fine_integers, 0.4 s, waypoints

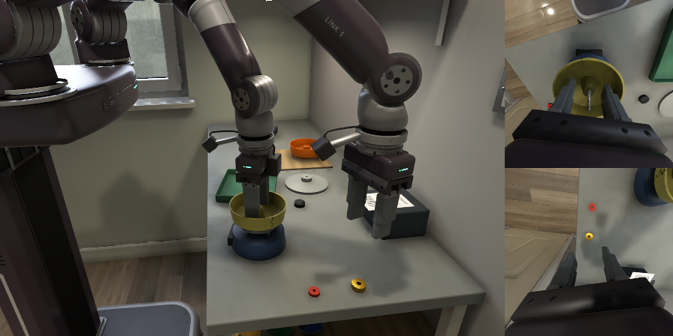R 576 -297 143, -1 0 -100, -33 94 0, 47. L 412 -152 95, 0 0 -100, 40 92 0, 49. Base. Camera 363 -721 437, 7 91 -41, 100 -8 -2
57618,-29665,14325,5205,-30909,51,4749,41207,-15169,9504,6429,30719,15,4895,0,0,0

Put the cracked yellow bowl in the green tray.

57606,-29656,14320,5204,-30905,55,4749,41177,-15179,9493,6426,30708,18,1458,-1,0,0
